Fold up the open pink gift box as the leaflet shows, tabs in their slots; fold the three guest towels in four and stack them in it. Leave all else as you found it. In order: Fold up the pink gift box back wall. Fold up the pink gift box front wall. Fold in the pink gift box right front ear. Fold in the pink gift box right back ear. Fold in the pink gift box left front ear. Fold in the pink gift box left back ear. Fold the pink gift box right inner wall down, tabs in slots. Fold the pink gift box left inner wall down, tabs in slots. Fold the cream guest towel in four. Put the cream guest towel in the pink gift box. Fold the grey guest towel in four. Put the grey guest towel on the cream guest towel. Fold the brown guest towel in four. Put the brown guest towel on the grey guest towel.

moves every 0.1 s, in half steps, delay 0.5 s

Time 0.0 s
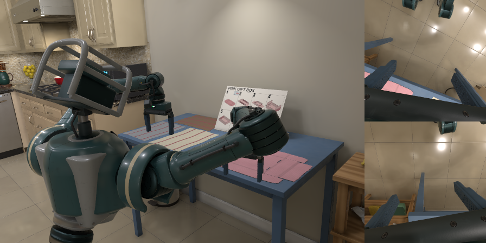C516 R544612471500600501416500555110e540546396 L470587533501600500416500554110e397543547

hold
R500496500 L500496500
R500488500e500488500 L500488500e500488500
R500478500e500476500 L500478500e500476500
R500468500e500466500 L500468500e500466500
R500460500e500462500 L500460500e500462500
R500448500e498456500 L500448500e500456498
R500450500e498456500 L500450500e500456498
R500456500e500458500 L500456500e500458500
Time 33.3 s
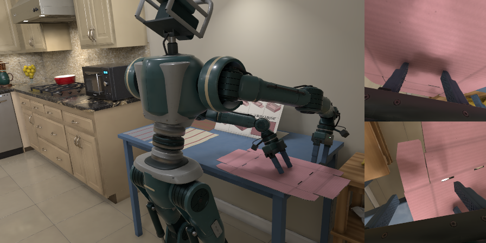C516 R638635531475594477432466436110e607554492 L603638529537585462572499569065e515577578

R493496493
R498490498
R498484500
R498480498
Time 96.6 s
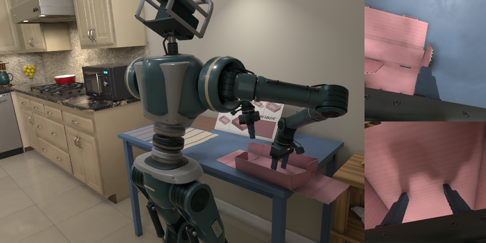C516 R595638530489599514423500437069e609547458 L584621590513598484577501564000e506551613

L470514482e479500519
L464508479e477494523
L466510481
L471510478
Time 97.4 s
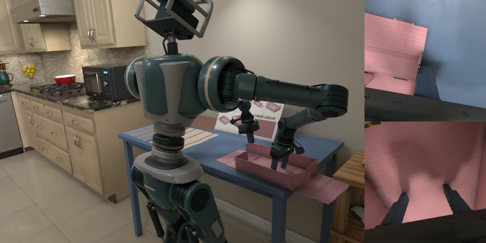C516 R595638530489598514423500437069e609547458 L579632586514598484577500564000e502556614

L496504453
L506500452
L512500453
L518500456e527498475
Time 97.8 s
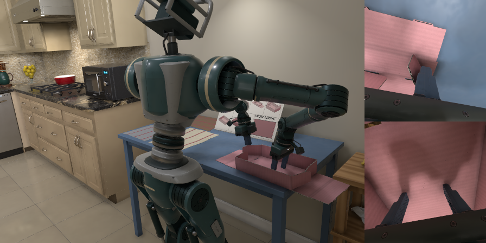C516 R595638530489599514423500437069e609547458 L573634578513598484577500564000e501557615

L523500463
L528500471
L528502473
L529502478
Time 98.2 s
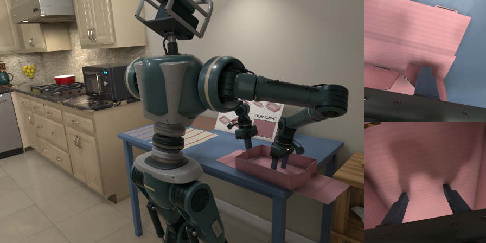C516 R595638530489599514423500437069e609547458 L574634569513598484577500564000e504558611

L533502482
L532500486
L530500490
L527502495
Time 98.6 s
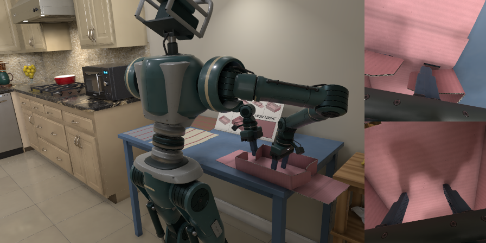C516 R595638530489599514423500437069e609547458 L580634562513598484577500564000e510559605

L525502497
L520502499
L516502500
L510502501
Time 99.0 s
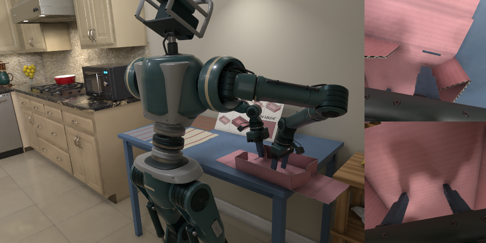C516 R595638530489599514423500437069e609547458 L586633559513598484577500564000e514559599

hold
hold
hold
hold
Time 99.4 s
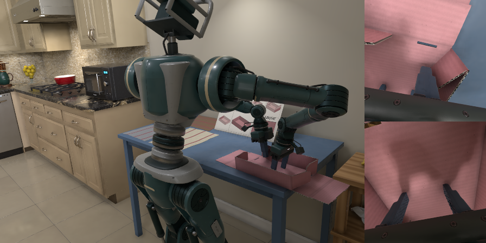C516 R595638530489599514423500437069e609547458 L590634559513598484577500564000e517559595

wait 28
L490502501
L473502503
L462502509
L460502515e474492541
L461502521
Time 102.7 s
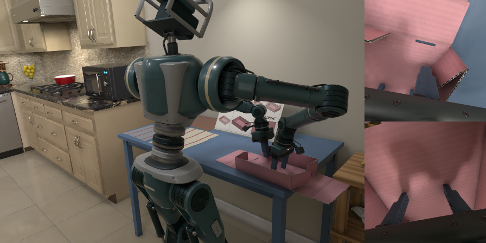C516 R595638530489599514423500437069e609547458 L590634559513598484577500564000e517559595

L464500528
L467502534
L473502537
L481502536
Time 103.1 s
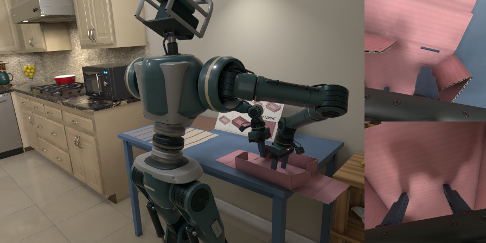C516 R595638530489599514423500437069e609547458 L584634560514598484577500564000e512559602

R501514496 L488496531
R503490494 L486474514
R508460489500500500491 L482448496
R519432480e495462461 L480434485e493462519
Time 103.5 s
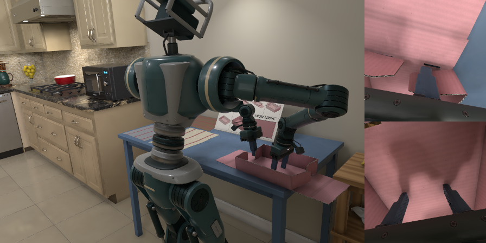C516 R595638530489599514423500437069e609547458 L576634566514598484577500564000e506558610

R527424467500500500485 L483438480e498462514
R531426462 L500462468493500495500
R532432460500502502494 L518488454483500488500
R534458456499514504500 L527498447480500485500
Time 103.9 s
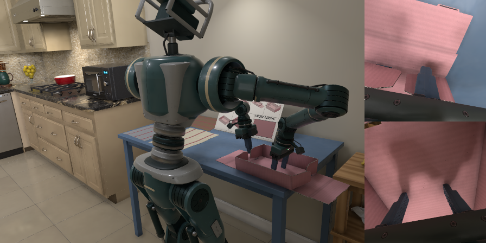C516 R596634529489599513423500437065e608545455 L572628570513598484577500564000e502555615

R537486452499526508496 L527498447480500485500
R541500449499530510500 L527500447480500483500
R541502449499532508496 L527502449482500485500
R541502449499532508500 L529518451489500490500
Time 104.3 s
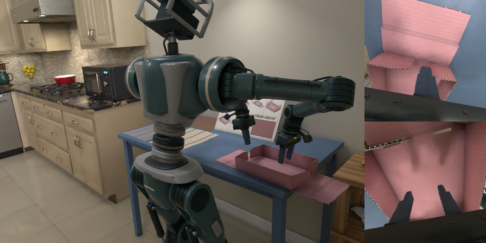C516 R602618521489598514422500437046e605537443 L572619563518596479577500564000e502552616

R541502449499532508496 L530536454
R541502449499532508500 L530544456e532520456
R541500449497532508496 L530544456e532518454
R539500451497532508500 L530544458
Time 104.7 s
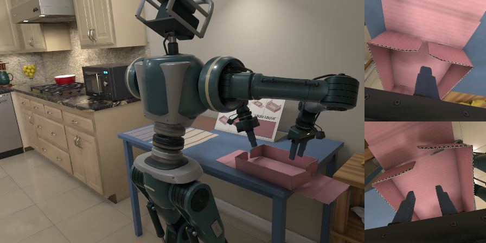C516 R609616512487598515412496452038e600536434 L577619553527590467577500564000e502558613

R539502453499532508500 L528544459
R534514458499532510500 L520540470
R527524467496534512500 L512534483
R522528473496534514500 L506526497
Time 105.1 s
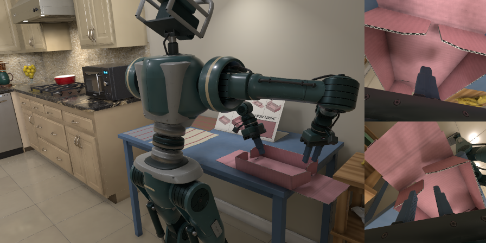C516 R619616500485597518403489477030e596535428 L585627542530588464577500564000e509563604

R520528472496534514500 L502520500
R520530472496534514500 L500518502
R522530473496534514500 L498520500
R524530473496534514500
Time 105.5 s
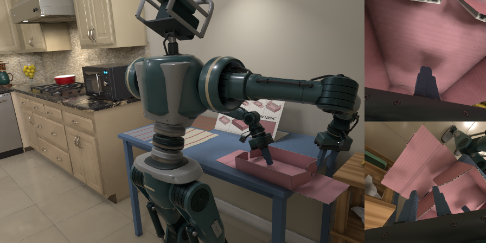C516 R626618492482596521402482498030e594535425 L589635536530589464577500563000e513568595

R524530473496534514500
R524530473498534512500
R524530471498534512500
R524530471496534514500e512506518
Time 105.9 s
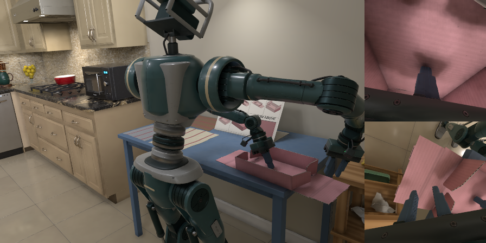C516 R631625485478595524408472527030e596536427 L589638536531588464577499563000e512569594

R524528473496534514500
R525528475496534514500
R524528475496532512500
R516518484497520508500
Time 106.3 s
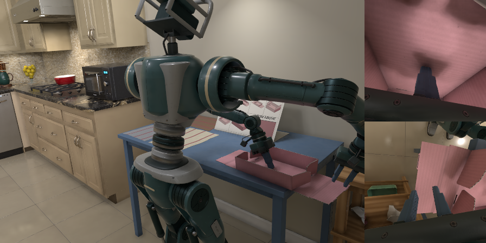C516 R635630480475593528419465547030e597539430 L589638536531588464577499564000e512569594

hold
L498520500
hold
R502504502
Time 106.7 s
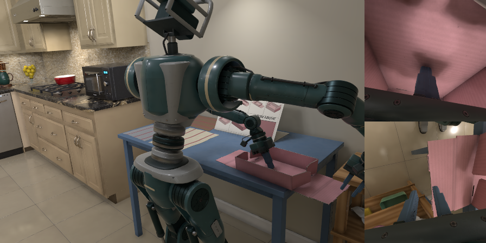C516 R640636474473591532438458566030e600541434 L589638536531588464577499564000e512569594

R495522507
R488540515
R485548518
R487546519
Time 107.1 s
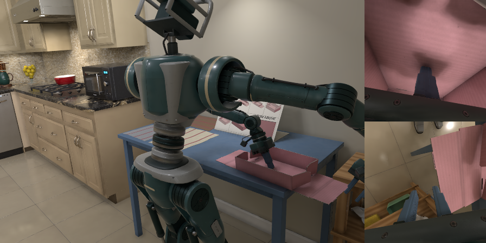C516 R641637473473591532443458570030e600542435 L589638536531588464577499564000e512569594

R490530515
R492508511
R497486506
R499472504
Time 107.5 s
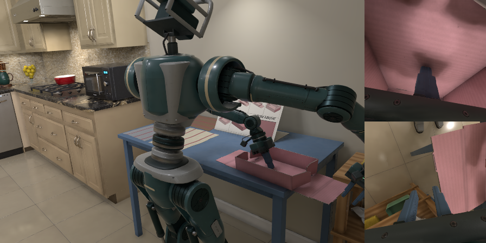C516 R639644475473591532443458570030e601545438 L589638536531588464577499564000e512569594

R497460506
R495452509500500500506
R492450513
R490450517498500498511
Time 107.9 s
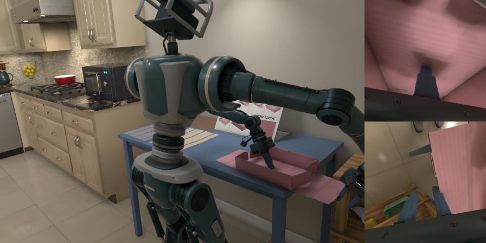C516 R637646478473591532442458570029e601546438 L589638536531588464577499563000e512569594

R485452522
R480454526496500497506
R478460529
R475464533496500497506
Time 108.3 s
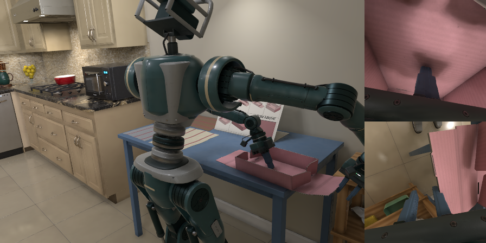C516 R636636479474591532442459570034e599540433 L589638536531588464577499564000e512569594

R475470535496500497500
R475474537496500497505
R480482532496500497500
R485488524496500497506
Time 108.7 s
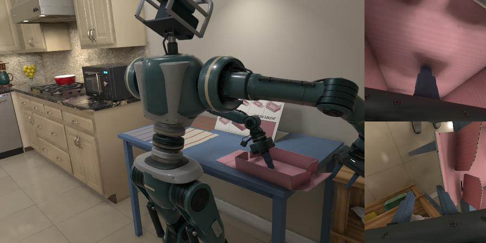C516 R633626483476592530441462571045e596537427 L589638536531588464577499564000e512569594

R483492524
R478492529496500499505
R476494531496500497500
R477500533496500497500
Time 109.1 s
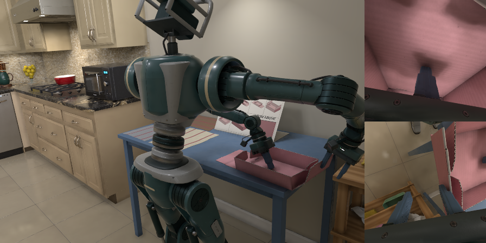C516 R628620489478594527440465572054e594535425 L589638536531588464577499564000e512569594

R478504531496500497500
R478506529496500497500
R487506519
hold
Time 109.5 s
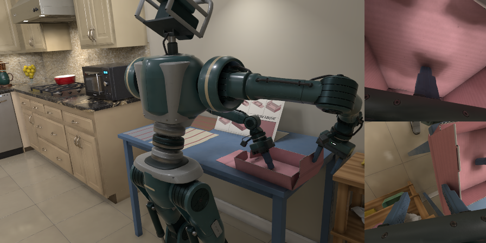C516 R623617495480595525440468573065e594535425 L589638536531588464577499564000e512569594

R500502502
hold
hold
R504490499
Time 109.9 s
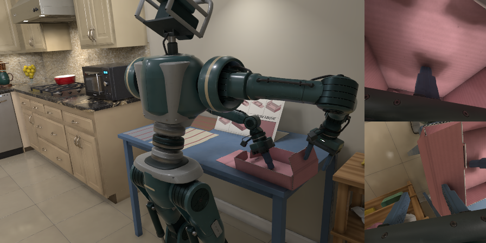C516 R619618500482596523440471574064e596536427 L589638536531588464577499564000e512569594

R504480497
R500478502
R495482509
R490494517
